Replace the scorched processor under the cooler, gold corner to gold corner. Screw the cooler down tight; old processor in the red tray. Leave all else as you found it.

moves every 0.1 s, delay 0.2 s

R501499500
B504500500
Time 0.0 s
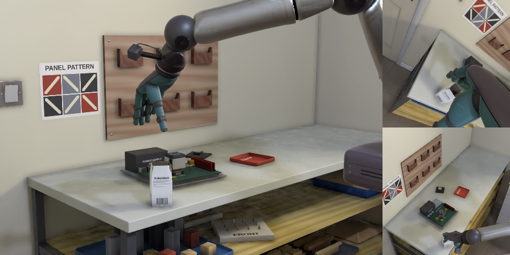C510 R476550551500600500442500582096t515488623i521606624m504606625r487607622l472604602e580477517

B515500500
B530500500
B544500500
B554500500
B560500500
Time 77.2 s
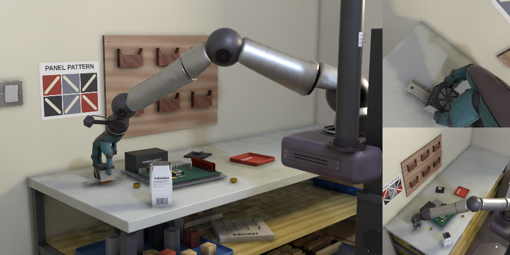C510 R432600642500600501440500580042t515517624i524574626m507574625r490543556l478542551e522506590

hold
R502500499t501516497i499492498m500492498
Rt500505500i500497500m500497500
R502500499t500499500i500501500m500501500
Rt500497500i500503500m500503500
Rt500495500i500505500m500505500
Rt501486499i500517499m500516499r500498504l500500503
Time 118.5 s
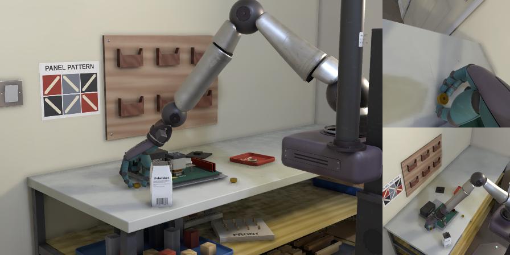C510 R459607631500600507400500505023t515528624i524567625m506566625r490540566l479540560e540485622

Rt499503500i500496500m500496500
Rt499499500i500496500m500501500
Rt500504499i500499500m500499499
Rt501510497i499498499m500496498r500500497l500500498
Rt502513496i499497498m500495498
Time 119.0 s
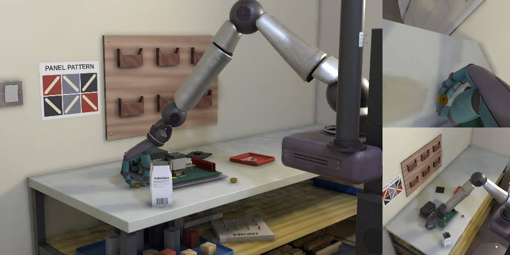C510 R459607631500600507400500505018t515529625i524561626m506562625r490540566l479540560e540485622

R501497500t501508498i499497499m500496499r500500497l501500497
R501492500t501508499i500496499m499495499r500500497
R503482500t501508498r500500497l501501498
R505470502i499495499m500495498r500500497l500500498
R511460506m500495498r500500497l500500498
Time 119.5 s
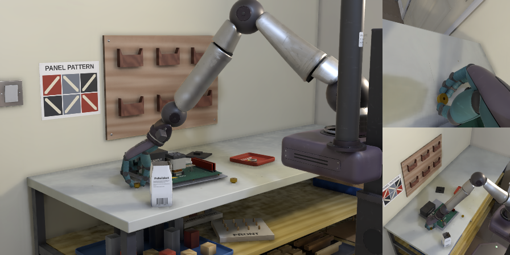C510 R459607631501600507400500505016t515531624i523562625m506562625r490540562l479540557e540485622

R519454514t501509498l500500498
R529459521t501510497r500501497l500501498
R538471528l500501498
R538487528i500495498m500495498l500501498
R532501523r499501499
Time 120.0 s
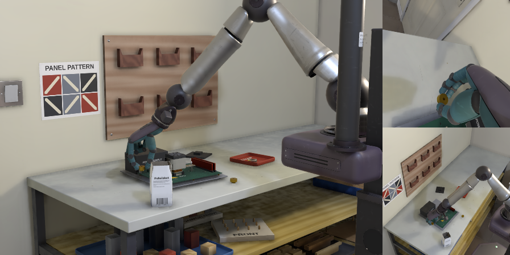C510 R463593634500600507400500505016t516531624i523562626m506562625r491540558l479540553e551476626

R521509514t501510497l500501499
R511511507t501511497r499501499
R505508503
Rm500494498r500501499
hold
